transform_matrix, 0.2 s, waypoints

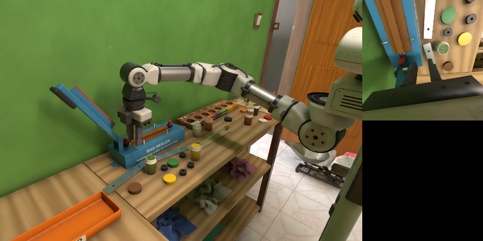R 704 360 112, 6 0 -100, -99 -11 -6, 27. Base. Camera 149 743 495, 61 -67 -42, -73 -68 4
matrix: 0.108 -0.992 0.060 0.704 -0.994 -0.108 0.003 0.360 0.004 -0.060 -0.998 0.112; gripper: 0.027
base: 0.000 0.000 0.000

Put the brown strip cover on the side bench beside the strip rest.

matrix: 0.073 -0.997 0.034 0.729 -0.997 -0.074 -0.004 0.312 0.007 -0.034 -0.999 0.113
